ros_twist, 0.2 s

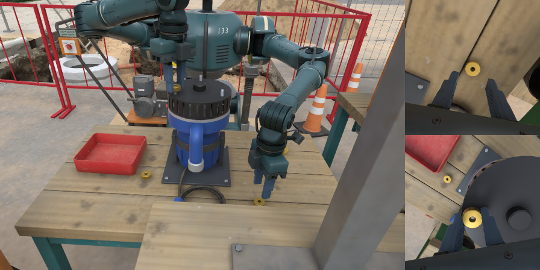R 470 -68 1007, 0 0 -100, -74 67 0, 27. L 603 171 789, 0 0 -100, 97 25 0, 44. Base. Camera 1110 24 1260, -85 -2 -53, -4 100 3

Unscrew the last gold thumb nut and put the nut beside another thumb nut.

right_twist: {linear: {x: -0.001, y: 0.002, z: 0.054}, angular: {x: 0.00, y: 0.00, z: 0.00}}
right_gripper: {position: 0.000}
left_twist: {linear: {x: -0.013, y: -0.021, z: 0.085}, angular: {x: -0.04, y: 0.00, z: -0.83}}
left_gripper: {position: 0.052}
cmd_vel: {linear: {x: 0.000, y: 0.000}, angular: {z: 0.00}}
